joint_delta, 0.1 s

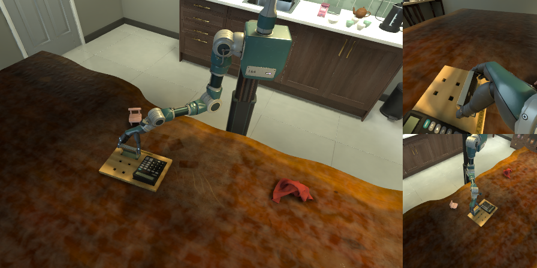R joints -2 2 54 95 -8 -47 65, 357 -583 833, 58 -12 -81, -21 -98 -1, 96, tips 14 -10 123, 20 104 124, 4 101 126, -13 101 122, -27 100 105. Torso joints 808. Base. Camera 1174 -186 1840, -70 -3 -71, -11 99 7

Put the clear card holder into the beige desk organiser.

R503499503488494509504487t499514503i500496501m500495500r500495501l500499500 B500500500
